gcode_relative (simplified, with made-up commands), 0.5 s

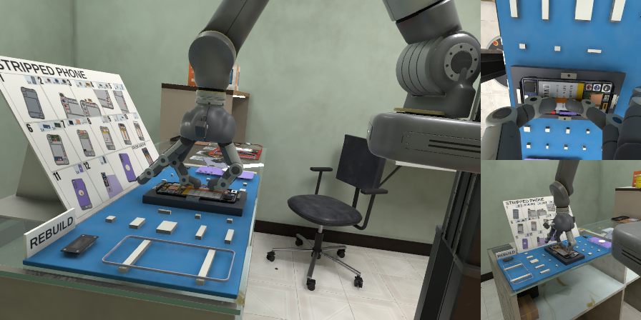R 474 193 40, 0 0 -100, 96 27 0, 14, tips 0 -20 158, 30 125 157, 0 17 160, -30 125 157. Base. Camera 192 749 240, 34 -92 -21, -93 -37 10

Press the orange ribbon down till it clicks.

G91 G1 X0.5 Y0.2 Z-13.9 A0.0 B0.0 C0.0 S13.2
